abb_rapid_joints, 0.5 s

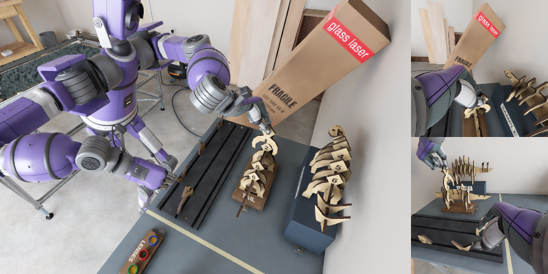R joints 132 90 -109 130 -100 36 -122, 450 -224 103, 3 58 -81, 100 -5 0, 15, tips 15 26 125, 15 68 126, 6 43 74, -10 40 66. L joints 132 -12 -96 46 54 -110 158, 665 -12 226, 64 7 -76, 12 -99 1, 0, tips 15 -37 125, 16 -54 126, 6 -43 68, -10 -41 61. Torso joints 392. Base. Camera 759 -493 640, -39 60 -70, 85 52 -2
T_ROB_R: MoveAbsJ [132.5,90.3,-108.9,129.8,-99.5,36.4,-122.5], vmax, fine, tool0;
T_ROB_R: g_MoveTo 14.8;
T_ROB_R: Set_thumb [14.6,25.9,124.8];
T_ROB_R: Set_index [15.2,67.9,125.9];
T_ROB_R: Set_middle [6.3,43.4,73.7];
T_ROB_R: Set_ring [-9.8,40.2,66.0];
T_ROB_L: MoveAbsJ [132.2,-12.4,-95.5,45.8,54.4,-110.5,157.9], vmax, fine, tool0;
T_ROB_L: g_MoveTo 0.0;
T_ROB_L: Set_thumb [14.8,-37.1,124.7];
T_ROB_L: Set_index [16.3,-54.0,125.8];
T_ROB_L: Set_middle [6.5,-43.4,68.4];
T_ROB_L: Set_ring [-9.7,-41.3,60.6];
Set_torso [392.1];
Set_base [0.0,0.0,0.0];

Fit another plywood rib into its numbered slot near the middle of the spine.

T_ROB_R: g_MoveTo 15.1;
T_ROB_R: Set_thumb [14.7,25.6,124.8];
T_ROB_R: Set_index [15.2,68.0,125.9];
T_ROB_R: Set_middle [6.3,43.6,73.2];
T_ROB_R: Set_ring [-9.8,40.2,66.1];
T_ROB_L: MoveAbsJ [126.7,-16.0,-96.9,39.8,51.4,-108.5,160.9], vmax, fine, tool0;
T_ROB_L: Set_thumb [15.0,-42.4,122.7];
T_ROB_L: Set_index [17.2,-47.9,123.8];
T_ROB_L: Set_middle [6.4,-43.4,69.1];
T_ROB_L: Set_ring [-9.7,-41.4,60.5];
Set_base [-0.2,-0.2,0.0];
